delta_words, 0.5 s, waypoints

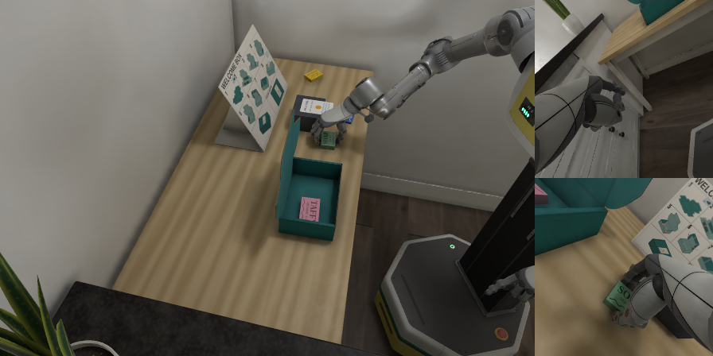R 219 1008 1059, 0 100 0, -100 0 -2, 49, tips 13 19 134, 25 85 136, 7 82 135, -11 82 131. L 649 1005 479, -8 100 -3, 98 9 18, 0, tips 27 -85 102, 31 -119 131, 5 -44 69, -11 -40 63. Base. Camera 1806, 0 75 66, 100 0 0

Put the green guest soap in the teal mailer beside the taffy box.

R right 0 tipaway 0 close 17t501514498i499491499m500495499r500494499 L right 0 tipaway 0t500499500i500501500m500500500r500500500 B500500500
